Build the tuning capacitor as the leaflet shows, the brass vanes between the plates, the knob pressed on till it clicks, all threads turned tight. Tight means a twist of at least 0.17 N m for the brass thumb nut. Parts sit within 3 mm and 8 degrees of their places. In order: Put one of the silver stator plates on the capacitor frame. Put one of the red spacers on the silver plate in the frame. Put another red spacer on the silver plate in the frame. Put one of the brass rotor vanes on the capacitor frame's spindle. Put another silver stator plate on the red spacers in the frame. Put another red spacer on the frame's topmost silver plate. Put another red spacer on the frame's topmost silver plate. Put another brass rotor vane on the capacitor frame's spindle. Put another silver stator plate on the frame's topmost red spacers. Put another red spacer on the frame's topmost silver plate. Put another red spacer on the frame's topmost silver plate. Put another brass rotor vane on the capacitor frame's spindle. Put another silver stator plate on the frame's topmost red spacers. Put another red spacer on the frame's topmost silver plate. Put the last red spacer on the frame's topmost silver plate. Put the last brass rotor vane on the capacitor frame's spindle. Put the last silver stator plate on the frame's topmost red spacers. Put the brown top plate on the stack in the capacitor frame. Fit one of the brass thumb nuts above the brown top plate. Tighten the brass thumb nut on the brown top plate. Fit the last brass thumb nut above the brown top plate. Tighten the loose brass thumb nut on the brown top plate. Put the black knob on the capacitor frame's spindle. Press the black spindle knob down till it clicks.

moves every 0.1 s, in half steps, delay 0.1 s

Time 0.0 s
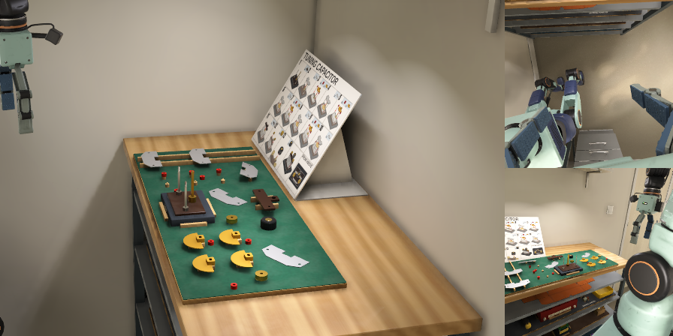C523 R393641635500600500545500411138e318550675

hold
B503498500
B510491500
B520483500
B528476500
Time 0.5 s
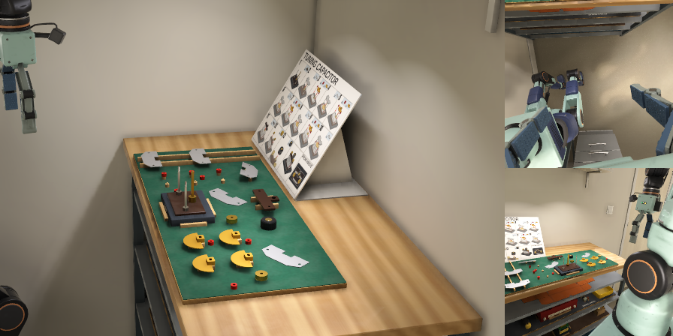C523 R398640634501600500545500411138e323550674

B534472500
B536470500
B534471500
B530474500
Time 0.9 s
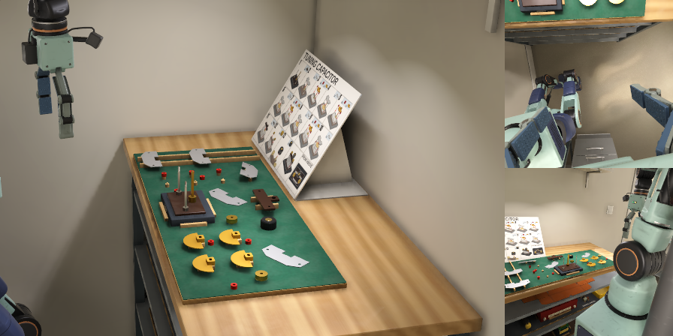C523 R417641630500600500545500411138e342550670

B524480500
B514489500
hold
hold
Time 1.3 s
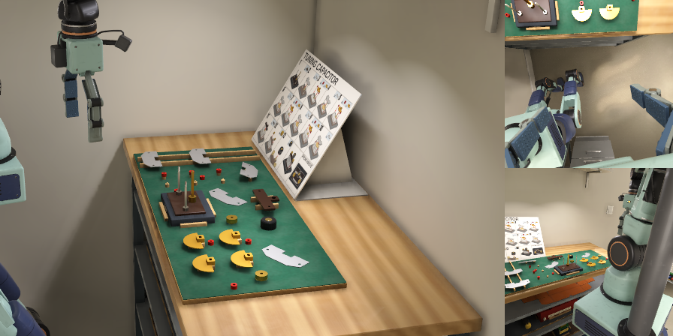C523 R427641628500600500545500411138e351550668

hold
hold
hold
hold
R499500502500500500478
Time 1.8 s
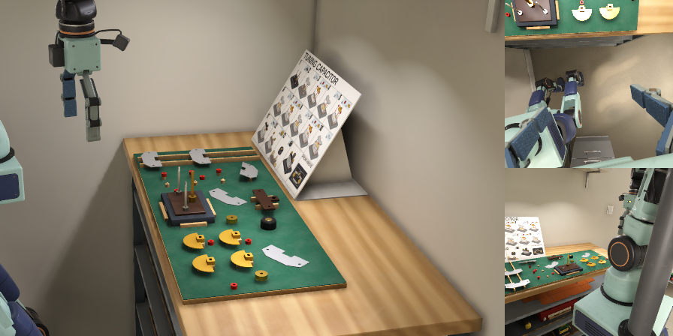C523 R426641628500600500545500411138e350550668

hold
hold
hold
hold
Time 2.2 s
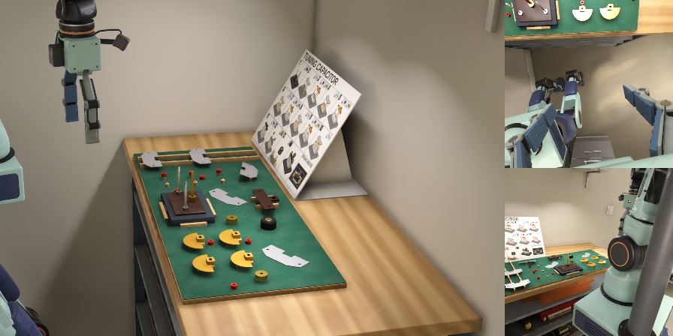C523 R426641628500600500545500411116e350550668

hold
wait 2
R534518528500504500500
R567536560500506500500
R571544580499506502500
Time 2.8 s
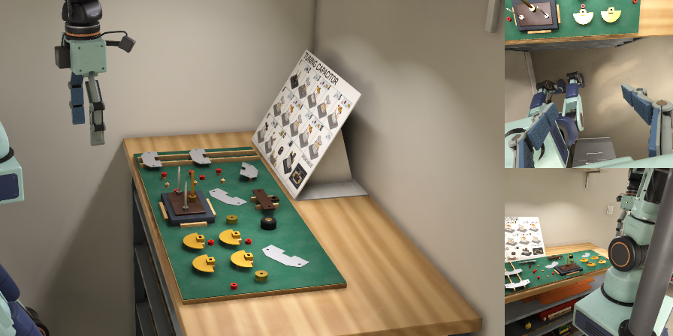C523 R433644634500600500543500410116e356549669

R555544588500506500500
R539544594501506498500
R531544600501504498500
R524542602501504498500
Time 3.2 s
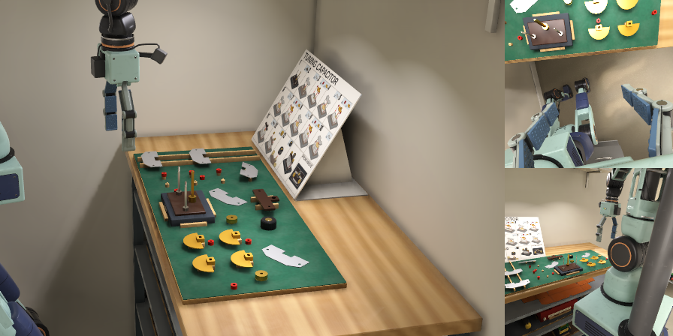C523 R443654654500600499539500408116e364549672

R517542604502504499500
R511542605502504499500
R509542604500504500500
R504542605500504500500
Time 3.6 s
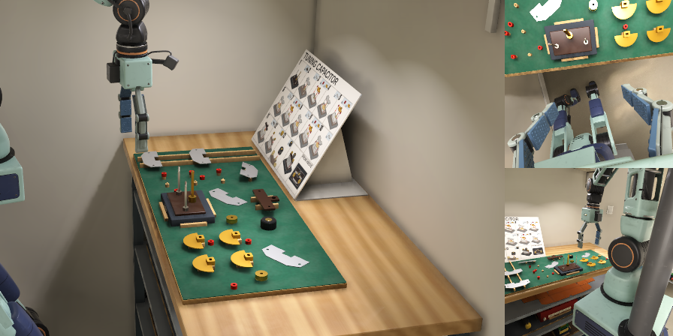C523 R446663676500600499536499407116e370549676

R502542606502504499500
R498540605502504499500
R499540603502504499500
R500540604502504501500
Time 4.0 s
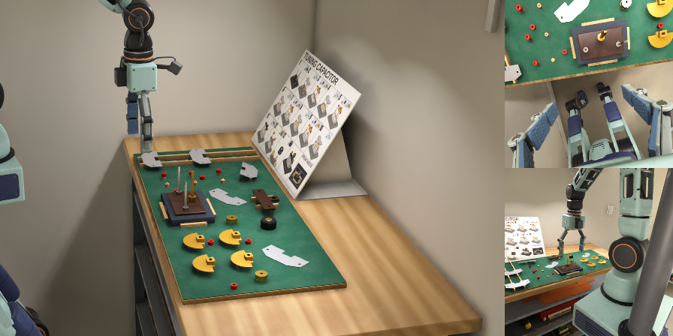C523 R446672699500600499534499406116e377551683

R500540606502504501500
R500540604502504499500
R499540603502506499500
R500540604
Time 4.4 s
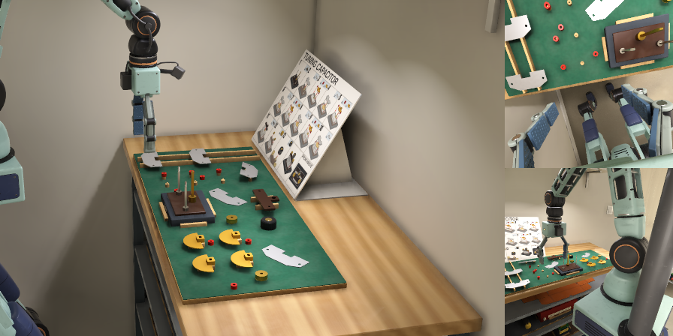C523 R445681722500600499530499405116e385554695

R500540604502504501500
R500540606502504501500
R500542606502504499500
R500542606502504499500
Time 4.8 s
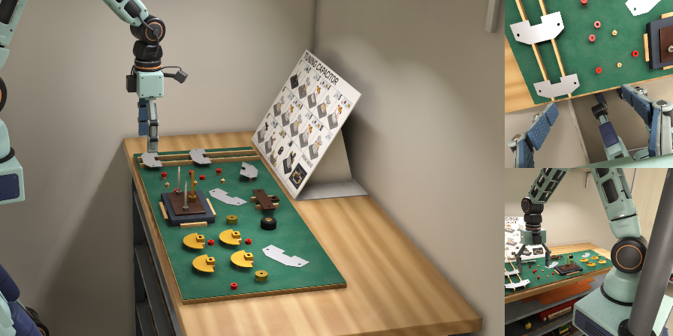C523 R446690745499600499527499404116e392561709

R501536596501504498500
R501522558
R500508521
hold
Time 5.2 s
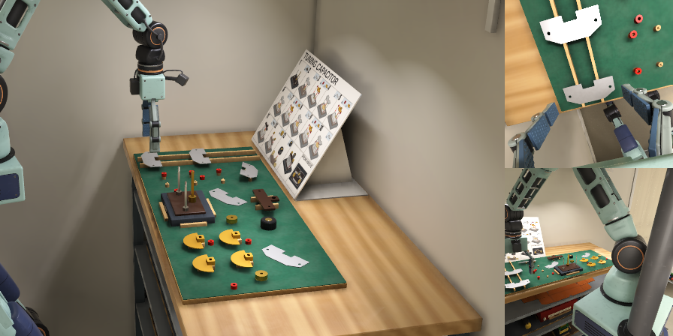C523 R445695759500600499525499403116e395567718

R501498496502500501500
hold
R501504498
R504532499
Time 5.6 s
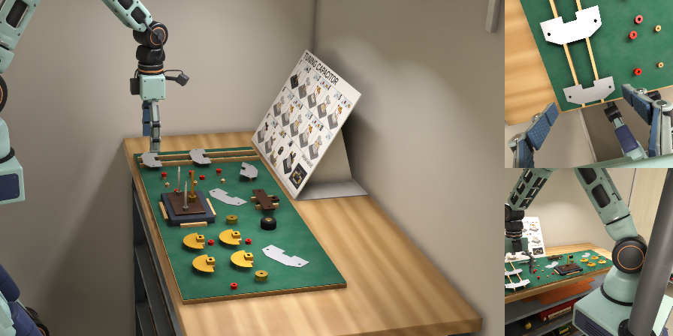C523 R446695758500600500525500403116e395567717

R511558499
R510556501500502500500
R502538501
R498520499
